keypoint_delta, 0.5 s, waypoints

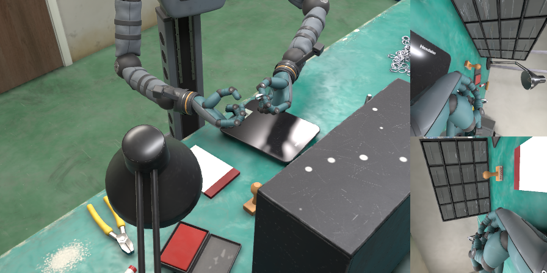R 71 659 869, 86 -50 0, 30 51 -80, 4, tips 17 33 106, 18 61 108, 6 43 74, -10 40 66, -21 39 59. L 106 653 869, -76 -35 -54, -27 -59 76, 0, tips 17 -41 105, 20 -53 107, 6 -44 69, -10 -41 62, -22 -39 56. Camera 1581, -2 66 75, 100 3 0

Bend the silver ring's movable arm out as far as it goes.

R515502503495493495495493495t500500500i500500500m500500500r500500500l500500500 L483506504525475488524477489t502498499i500503498m500500500r500500500l500500500
